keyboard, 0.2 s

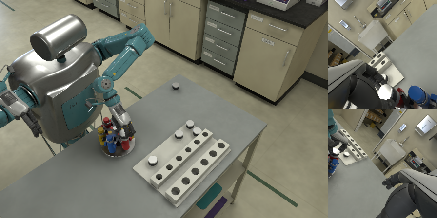R -464 694 626, 0 100 0, 82 0 -57, 96, tips 15 -12 123, 21 106 124, 4 106 125. L -165 877 746, 1 100 0, -74 0 67, 31, tips 16 -23 124, 21 -70 126, 4 -70 125. Base. Camera 1016, 0 70 71, 100 -1 0

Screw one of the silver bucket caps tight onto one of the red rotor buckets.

L> w1 e23 x14
